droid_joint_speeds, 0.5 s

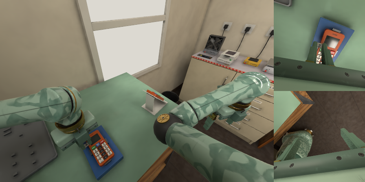R joints 73 -21 66 120 50 149 29, 402 -424 47, 0 0 -100, 2 -100 0, 110. L joints 98 37 -88 122 121 -111 -23, 425 121 65, 1 1 -100, 57 -82 0, 13. Torso joints 218. Base. Camera 204 -18 462, 75 -17 -63, -21 -98 0

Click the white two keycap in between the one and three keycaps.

[0.00, 0.00, 0.00, 0.00, 0.00, 0.00, 0.00, 0.00, -0.01, -0.26, -0.04, -0.07, -0.03, 0.01, 0.03, 1.00, 0.000, 0.000, 0.000, 0.000]
